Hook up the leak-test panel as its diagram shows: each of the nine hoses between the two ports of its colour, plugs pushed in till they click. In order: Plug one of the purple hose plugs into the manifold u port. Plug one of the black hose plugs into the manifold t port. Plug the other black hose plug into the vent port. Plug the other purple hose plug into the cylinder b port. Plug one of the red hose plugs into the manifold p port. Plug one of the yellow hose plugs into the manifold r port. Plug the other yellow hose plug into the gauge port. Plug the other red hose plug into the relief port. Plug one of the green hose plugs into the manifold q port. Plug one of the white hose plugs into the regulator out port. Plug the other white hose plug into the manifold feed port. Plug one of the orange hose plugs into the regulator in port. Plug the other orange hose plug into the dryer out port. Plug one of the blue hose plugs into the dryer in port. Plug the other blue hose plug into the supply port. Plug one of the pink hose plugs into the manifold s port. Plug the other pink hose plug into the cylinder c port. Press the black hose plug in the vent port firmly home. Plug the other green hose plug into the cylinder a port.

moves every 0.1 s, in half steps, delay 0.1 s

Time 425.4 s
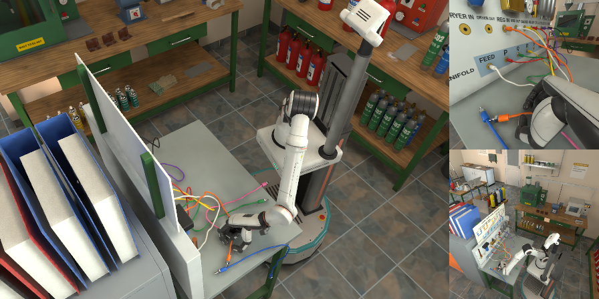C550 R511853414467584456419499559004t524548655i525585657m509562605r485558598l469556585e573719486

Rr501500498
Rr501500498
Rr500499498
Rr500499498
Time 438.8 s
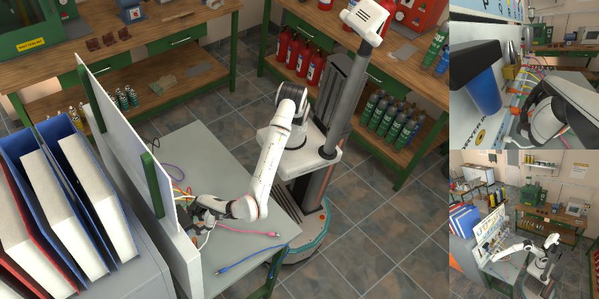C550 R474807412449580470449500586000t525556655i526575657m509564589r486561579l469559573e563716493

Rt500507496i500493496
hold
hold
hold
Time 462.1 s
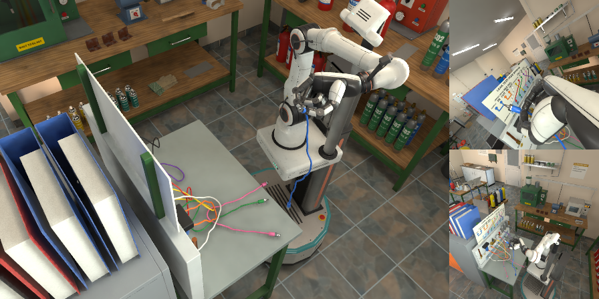C550 R560683438440534428423500564000t525559655i527579656m509564589r485561579l469559572e581695553

R478516527
R479522525
R482532518
R483540506
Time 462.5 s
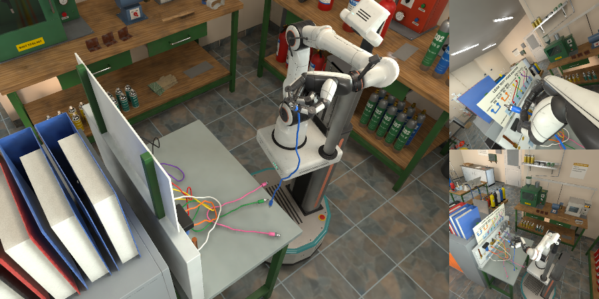C550 R556687444440534428423500564000t525559655i527579656m509564589r485561579l469559572e578696559

R482548498
R479554493
R472560486
R464564481
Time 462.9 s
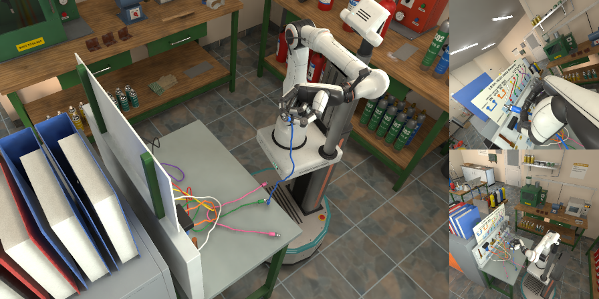C550 R552699442439534428424500564000t525559655i527579656m509564589r485561579l469559572e577697563

R459568476
R455570474
R455568474
R459562476
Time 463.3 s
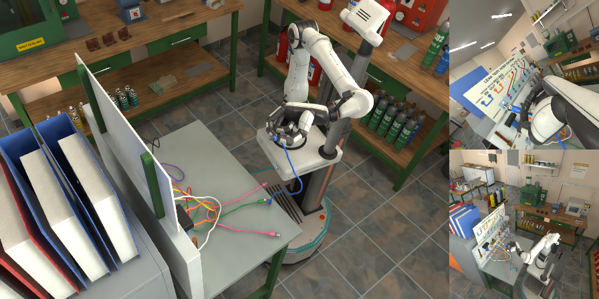C550 R542714436439534428424500565000t525559655i527579656m509564589r485561579l469559572e580696562

R468550482
R477536489
R488518496
hold
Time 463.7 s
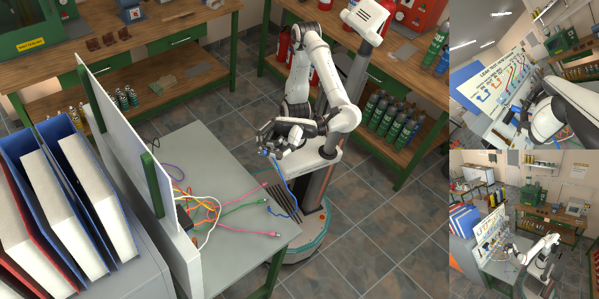C550 R536725432439534428424500565000t525559655i527579656m509564589r485561579l469559572e582696559

hold
Rt501511494i502489495
Rt500507496i500493497r500501499
hold
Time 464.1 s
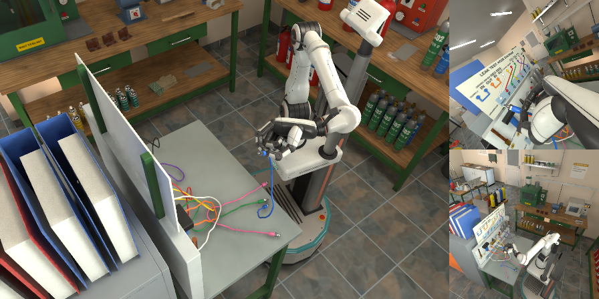C550 R536725432439534428424500565000t525559656i527579657m509564589r485561579l469559572e582696559

hold
Ri501493497
hold
hold
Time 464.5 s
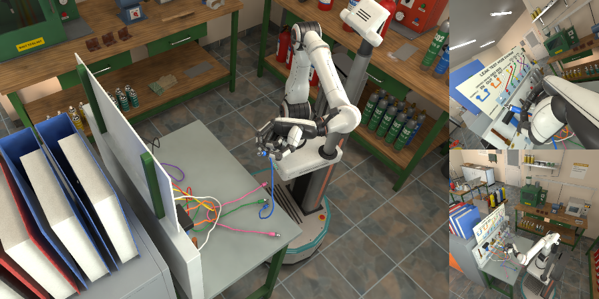C550 R536725432439534428424500565000t525559656i526579657m509564589r486562579l469559572e582696559

hold
hold
hold
hold
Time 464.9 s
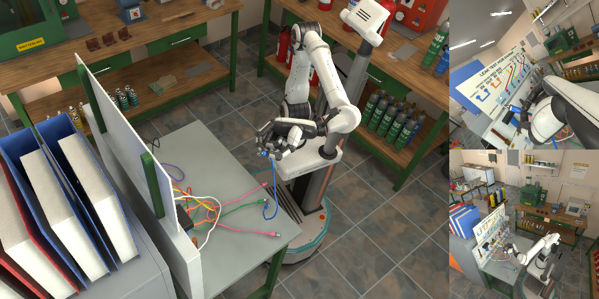C550 R536725432439534428424500565000t525559656i526579657m509564589r486562579l469559572e582696559

hold
hold
hold
hold
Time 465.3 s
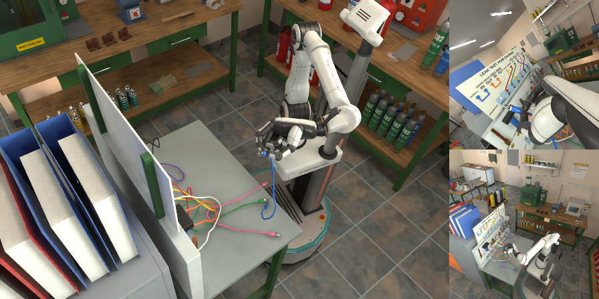C550 R536725432439534428424500565000t525559656i526579657m509564589r486562579l469559572e582696559

hold
hold
hold
hold
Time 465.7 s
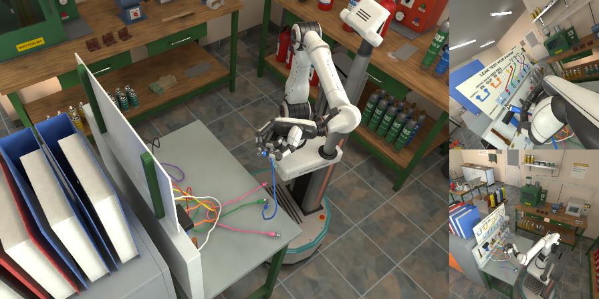C550 R536725432439534428424500565000t525559656i526579657m509564589r486562579l469559572e582696559

hold
hold
R488516496
R479536489502500498500
R470554482504502497500
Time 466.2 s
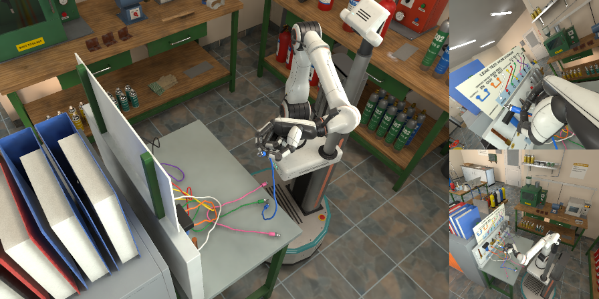C550 R535726431439535428424500565000t525559656i526579657m509564589r486562579l469559572e582696558

R465566477507504493500t501509495i502492496
R461574475509506489500t501511494i502490495
R457578474512506487500t501512493i502489494
R455580474512508485500t501514492i502488493
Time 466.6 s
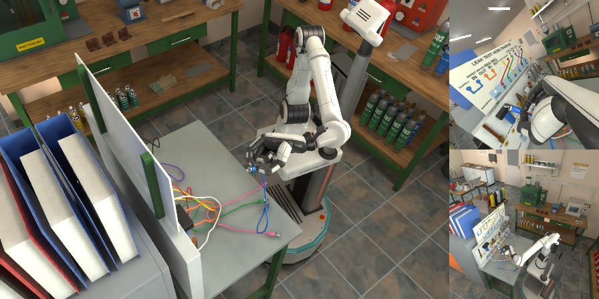C550 R528741426439541432426501567000t525559656i526579657m509564589r486562579l469559572e584695550

R455578472514508486500t502515491i503486492
R456578470514506486500t502516491
R455576472512506485500
R453574474512508485500
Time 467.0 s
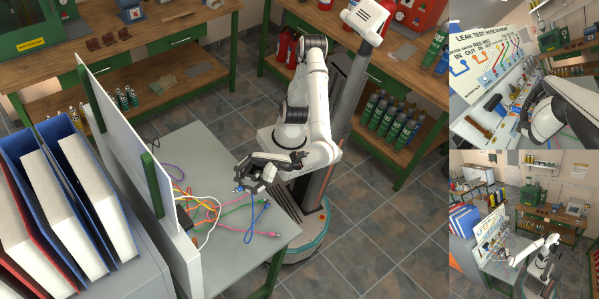C550 R518759420441554440430501571000t525559655i527579657m509564589r486562579l469559572e584696535

R454574470514508486500
R452576467514506486500
R452574469512506485500
R450574469512506485500
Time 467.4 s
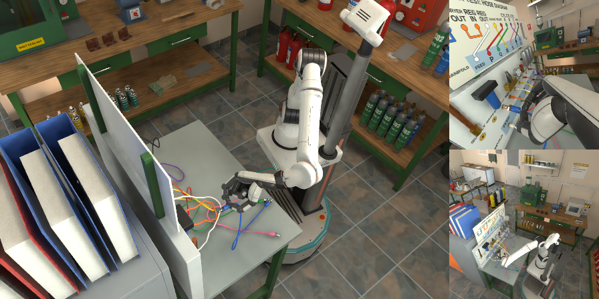C550 R508777413444566450434501575000t525560655i527579657m509564589r486562579l469559572e581700518

R450574467514506486500
R450572467512506487500
R452572467509506489500
R454568470507504491500
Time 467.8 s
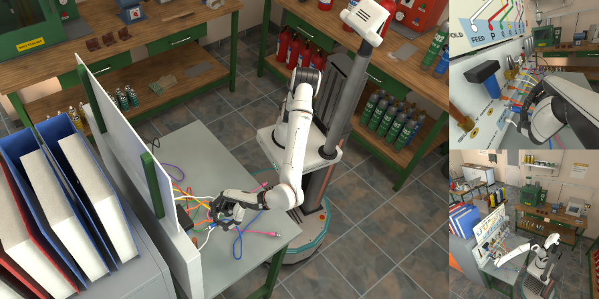C550 R497794406449576460439501579000t525560655i527579657m509564589r486562579l469559572e574708501

R455556472505502495500
R459532476
R468510480
R483498490
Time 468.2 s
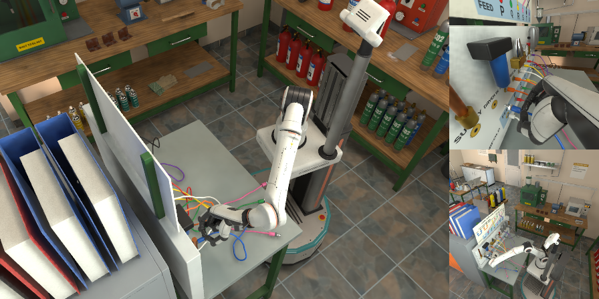C550 R487807399452580465441500581000t525560655i527579657m509564589r486562579l469559572e568718489

hold
hold
Rt501512493i501489494
Rt500507496i500493497
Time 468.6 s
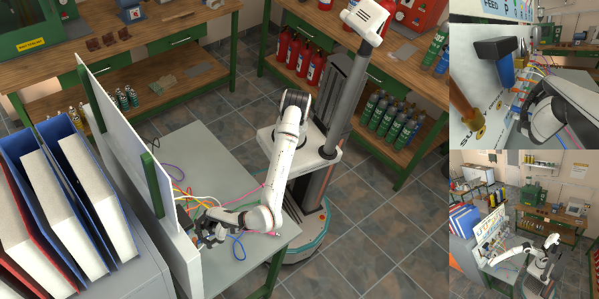C550 R485807397452580465441500581000t525560655i527579657m509564589r486562579l469559572e566719488

hold
hold
hold
hold
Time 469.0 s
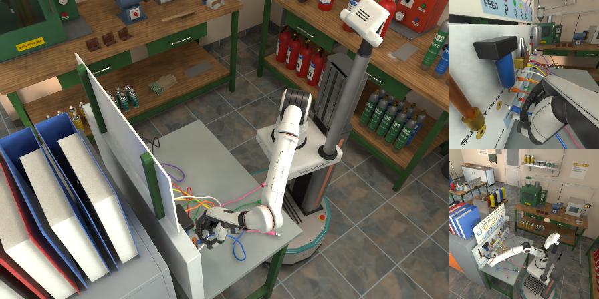C550 R485807397452580465441500581000t525559656i526580657m509564589r486562579l469559572e566719488

hold
hold
hold
hold
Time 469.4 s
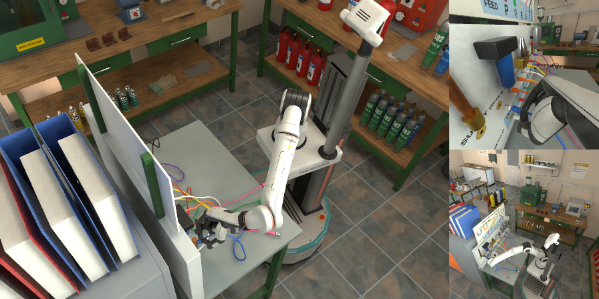C550 R485807397452580465441500581000t525559656i526580657m509564589r486562579l469559572e566719488

hold
hold
hold
R500498502
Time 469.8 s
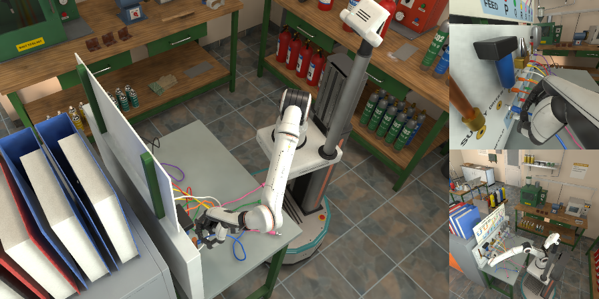C550 R485807397452580465441500581000t525559656i526580657m509564589r486562579l469559572e566719488

R495498493
R490498487
R489498489
R493496495
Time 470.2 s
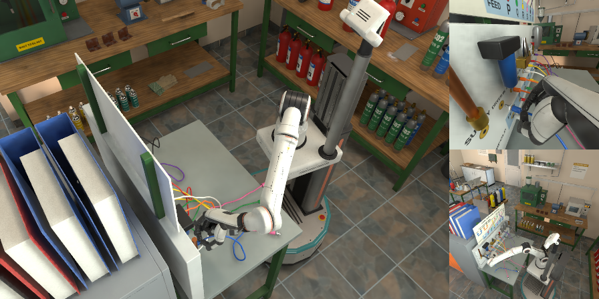C550 R483807395452580465441500581000t525559656i526580657m509564589r486562579l469559572e566721486

R494496499
R494496499
R496496499
hold
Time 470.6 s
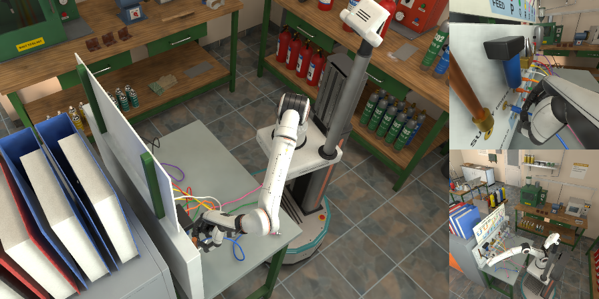C550 R482807394452580465441500581000t525559656i526580657m509564589r486562579l469559572e565722485

hold
hold
hold
R499496504497500504500
